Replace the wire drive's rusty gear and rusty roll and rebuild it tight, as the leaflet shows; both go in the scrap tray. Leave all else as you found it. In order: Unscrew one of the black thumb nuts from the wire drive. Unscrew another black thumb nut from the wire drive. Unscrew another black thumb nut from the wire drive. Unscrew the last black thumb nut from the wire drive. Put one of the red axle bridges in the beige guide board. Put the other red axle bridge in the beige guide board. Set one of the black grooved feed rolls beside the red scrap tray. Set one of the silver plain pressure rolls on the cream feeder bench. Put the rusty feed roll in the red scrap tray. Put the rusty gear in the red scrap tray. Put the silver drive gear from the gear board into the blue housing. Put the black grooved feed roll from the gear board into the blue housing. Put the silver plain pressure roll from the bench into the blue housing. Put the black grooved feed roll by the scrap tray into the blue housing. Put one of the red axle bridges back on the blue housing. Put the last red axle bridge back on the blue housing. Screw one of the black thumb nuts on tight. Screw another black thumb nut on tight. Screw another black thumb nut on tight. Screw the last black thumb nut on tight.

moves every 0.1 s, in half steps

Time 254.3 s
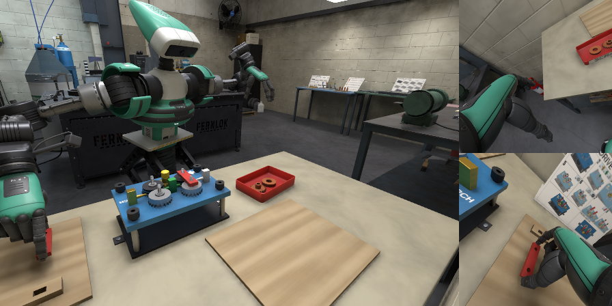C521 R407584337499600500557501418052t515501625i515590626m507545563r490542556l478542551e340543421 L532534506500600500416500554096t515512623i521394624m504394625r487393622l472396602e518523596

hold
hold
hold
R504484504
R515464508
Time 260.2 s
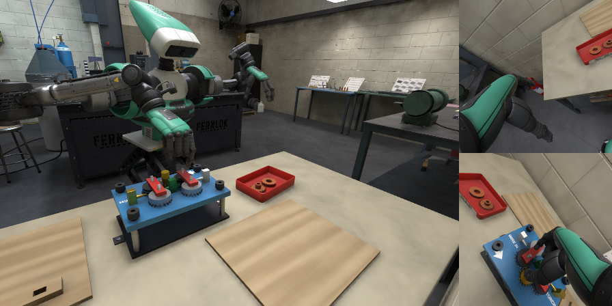C521 R469559384499600499591500458028t515517625i515575626m507544574r490541566l479539560e363527394 L532534506500600500416500554096t515512623i521394624m504394625r487393622l472396602e518523596

R550502589502436500500t500509500i500494500
R540506572502448500500t500499500i500497500
R528512551502464498500t501506499i501491498m500500499r500500498l500500499
R515520528502482498500t500502500i500498500m499500500r500499500l500501500
R505524509t501507499i501494499m500500499r500500499l500500499
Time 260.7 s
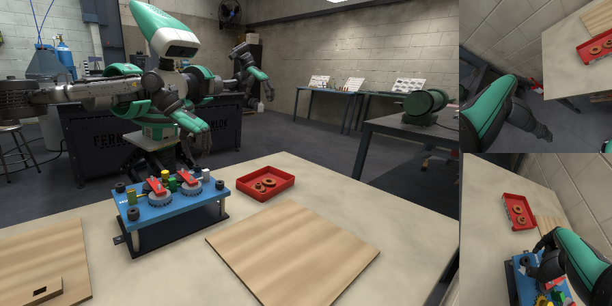C521 R477562398500600500600500491016t515524624i515567625m506544574r490540566l479539559e370524390 L532534506500600500416500554096t515512623i521394624m504394625r487393622l472396602e518523596

R498516500t500501500i500503500m500500501r500500501l500500501
R498506500500500500500
Ri499504501
hold
R500502500t500499500
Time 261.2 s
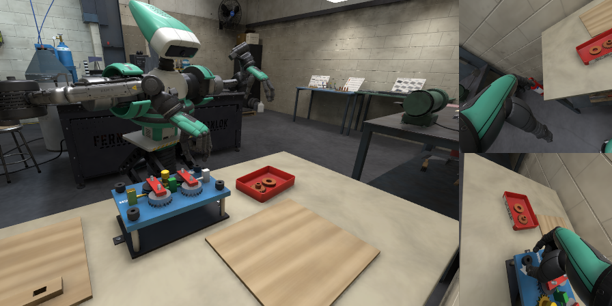C521 R477564399500600500600500491017t515525624i515570626m506544575r490540566l479539560e370525390 L532534506500600500416500554096t515512623i521394624m504394625r487393622l472396602e518523596

R500518498
R500534498
R500536500
R500526500
R500514500
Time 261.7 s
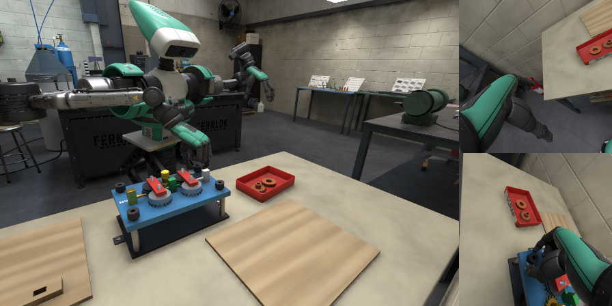C521 R477571398500600500600500491018t515524624i515570626m506544575r490540566l479539560e369525390 L532534506500600500416500554096t515512623i521394624m504394625r487393622l472396602e518523596

hold
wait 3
Rt500502500i500496499
Rt500504500i500494499
Rt500504500i500494500
Rt500504500
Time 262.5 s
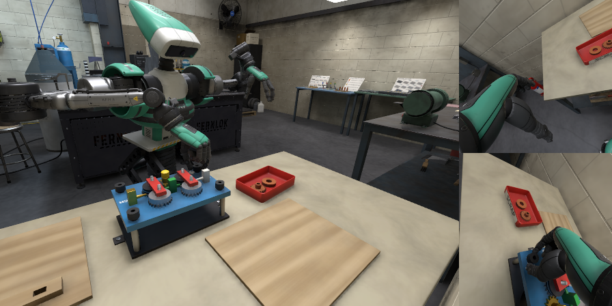C521 R477571398500600500600500491012t515528624i515565625m506544575r490540566l479539560e369525390 L532534506500600500416500554096t515512623i521394624m504394625r487393622l472396602e518523596

Rt500504500i500496500
Rt500502500
Rt501509498i502489497m500500498r500500498l500500498
Rt501516495i503483494m500500497r500500497l501500497
Rt501519494i503481493m500500497
Rt502520493i503481493m500500497r500500497l501501497
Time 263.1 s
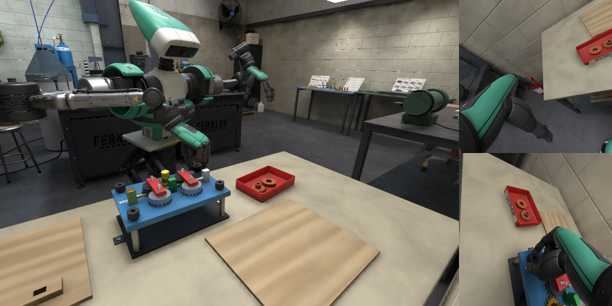C521 R477571398500600500600500491009t515529624i515562625m506544572r490540564l479539557e369525390 L532534506500600500416500554096t515512623i521394624m504394625r487393622l472396602e518523596

Rm500500497r500500497
Rm500500497l500500498
Rm500500497r500500497l500500498
hold
R500496500m500500497r500501497l500501498
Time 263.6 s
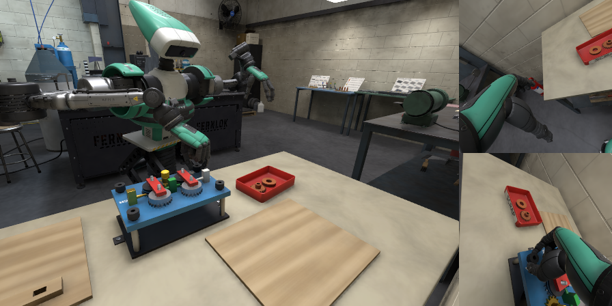C521 R477571398500600500600500491008t515530624i516562625m507544567r490540559l479540554e369525390 L532534506500600500416500554096t515512623i521394624m504394625r487393622l472396602e518523596

R500492500
R500478500m500500497r500501498l500501498
R500466500
R500462500m500501498r500501498
R498464500
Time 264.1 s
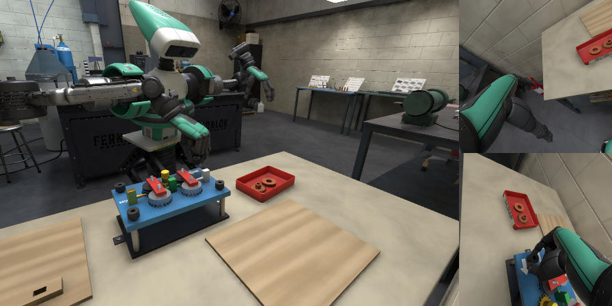C521 R477564398500600500600500491009t515530624i516562625m507545564r490542557l478541552e369525390 L532534506500600500416500554096t515512623i521394624m504394625r487393622l472396602e518523596

R500476500
Rm500500499r499502499l500501499
hold
hold
R500488500502482500500
R498476496502460500500
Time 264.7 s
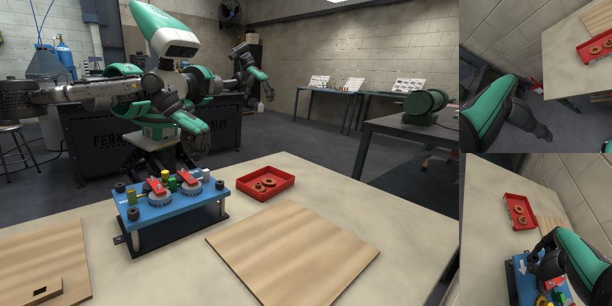C521 R477561398500600500600500496009t515530624i516562625m507545563r489543555l478542551e370524390 L532534506500600500416500554096t515512623i521394624m504394625r487393622l472396602e518523596

R495478491500432500500
R494488483500412500500
R493494477500402500500
R491496475500398500500
R491500477500396500500e574480474
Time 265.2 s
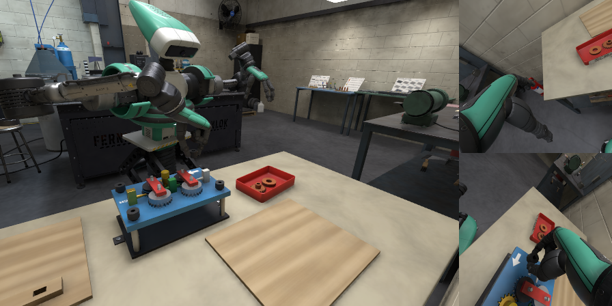C521 R475558394500600500574500567009t515530624i516562625m507545563r489543555l478542551e378523386 L532534506500600500416500554096t515512623i521394624m504394625r487393622l472396602e518523596

R491500477500394502500
R491498475500394502500
R489500475500396502500
R489500475500396502500
R489502477498398502500e580488499
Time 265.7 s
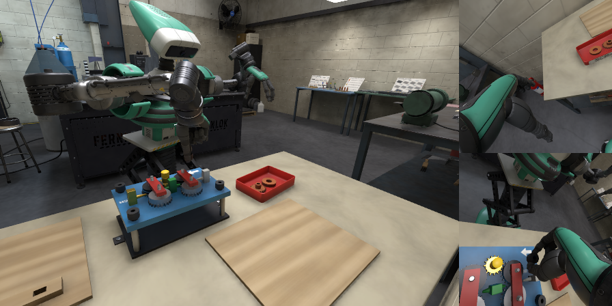C521 R473558387501600501488499599009t515530624i516562625m507545563r489543555l478542551e401519382 L532534506500600500416500554096t515512623i521394624m504394625r487393622l472396602e519523596

R494500481498410502500e563470505
R494500485498426502500t504520494e546440511 Le500498500
R492500485498434502500e536424518 Le500500500
R492498481496428500500e533420524
R492498479498414500500e531424529
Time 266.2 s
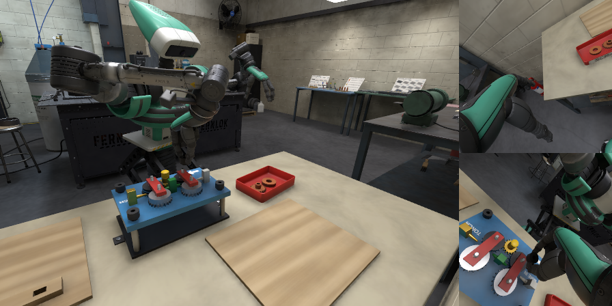C521 R471558383501600501425500566009t517530624i516562625m507545563r489543555l478542551e413505386 L532534506500600500416500554096t515512623i521394624m504394625r487393622l472396602e518523596

R492498483498430500500e521448522
R495498492498466502500e509476511
R498502498498490502500
hold
hold
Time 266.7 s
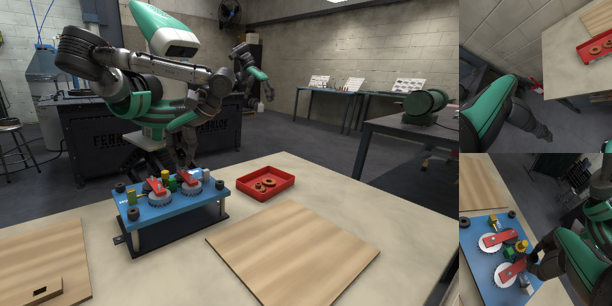C521 R470558381500600501408500538009t517530624i516562625m507545563r489543555l478542551e416498389 L532534506500600500416500554096t515512623i521394624m504394625r487393622l472396602e518523596

R500504502t501520493
R500510502
R500514502500500498500
R498512502
R498508500
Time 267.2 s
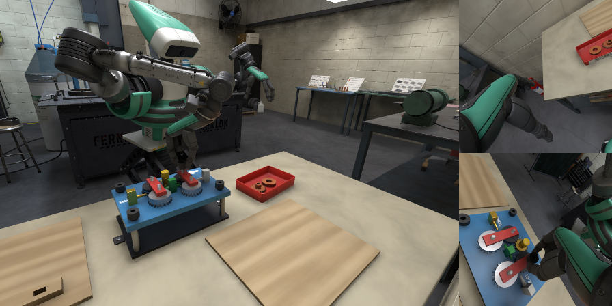C521 R470561381501600501408501538009t516530624i516562625m507545563r489543555l478542551e415499388 L532534506500600500416500554096t515512623i521394624m504394625r487393622l472396602e518523596

hold
hold
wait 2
R500502500
R500506500
R500506500
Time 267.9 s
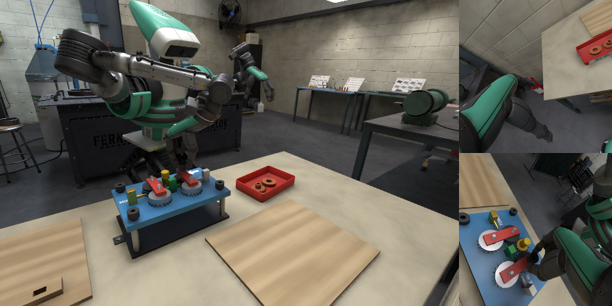C521 R470562381501600501408501538009t516530624i516562625m507545563r489543555l478542551e415499388 L532534506500600500416500554096t515512623i521394624m504394625r487393622l472396602e518523596

R500504500500508500500
R502500500500544500500
R502500500500584500500
R502502500500604500500
R502502500500608498500e442536482
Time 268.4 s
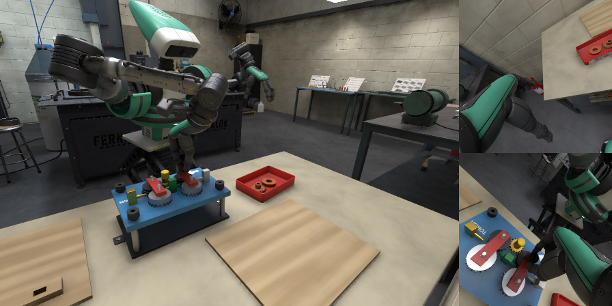C521 R470562381500600500439500579009t516530624i516563625m507545563r489543555l478542551e411503386 L532534506500600500416500554096t515512623i521394624m504394625r487393622l472396602e518523596

R500500498500608498500e426546482
R500500498502608498500
R500500498502608498500e407544496
R500500498500608498500
R500500498500608500500
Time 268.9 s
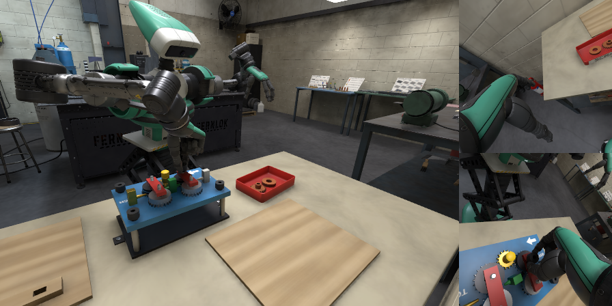C521 R470562380500600500533500594009t516530624i516563625m507545563r489543555l478542551e389514384 L532534506500600500416500554096t515512623i521394624m504394625r487393622l472396602e519523596

R500500498500608500500
R500502498500606500500
R500500500500606498500
R498502500500608498500
R498502500500608500500
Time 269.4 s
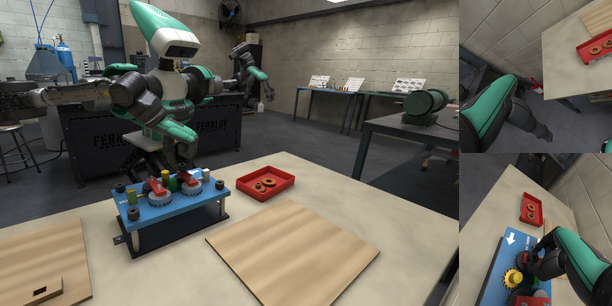C521 R470562380500600500597500524009t515530624i516562625m507545562r489543555l478542551e368526391 L532534506500600500416500554096t515512623i521394624m504394625r487393622l472396602e519523596

R500502500500608500500
R500502500500608500500
R498500500500608500500
R498502500500608502500
R500502500500610502500
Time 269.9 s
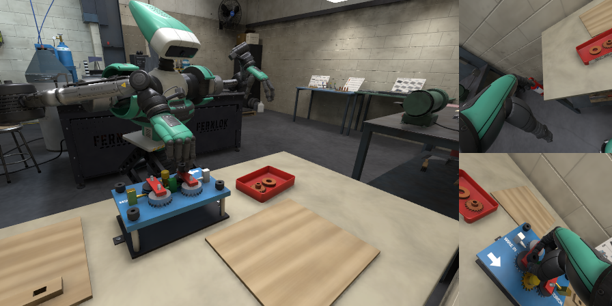C521 R470563380500600501574501433009t515530624i516562625m507545562r489543555l478542551e367526391 L532534506500600500416500554096t515512623i521394624m504394625r487393622l472396602e519523596

R498500500500610502500e583440465 Le502500500
R498500500500610502500
R498500500498610504500t505519494e608428476
R500500502501608506500
R500500500500608504500e606450494
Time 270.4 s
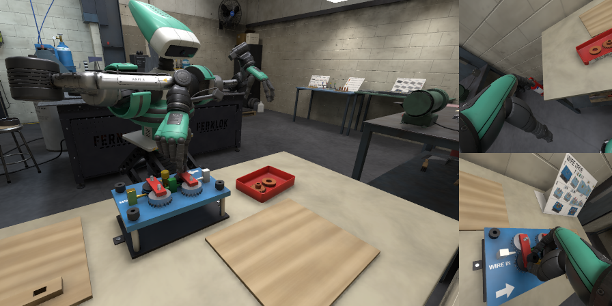C521 R470563380502600501493501400009t515530624i516562625m507545562r489543555l478542551e391511385 L532534506500600500416500554096t515512623i521394624m504394625r487393622l472396602e519524596

R500500502500610504500e597458501
R500500502500602504500e583460509
R500500502500564504500 Le496494504
R500498500500526504500
hold
